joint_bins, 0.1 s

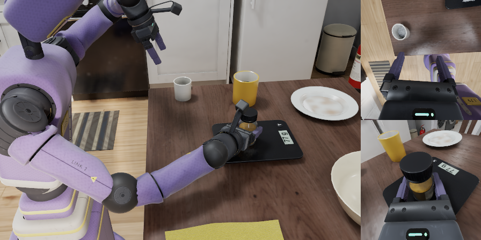R joints 59 17 -38 67 -91 31 -51, 578 0 61, 64 75 -18, 76 -65 0, 48. L joints 125 60 -74 124 -81 105 -128, 352 179 209, 38 3 -93, -19 -97 -11, 68. Torso joints 192. Camera 371 -686 585, 3 82 -58, 100 -6 -3

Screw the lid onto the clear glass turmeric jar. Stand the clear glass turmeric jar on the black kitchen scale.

128 128 128 128 128 128 128 255 128 128 128 127 128 128 128 255 128
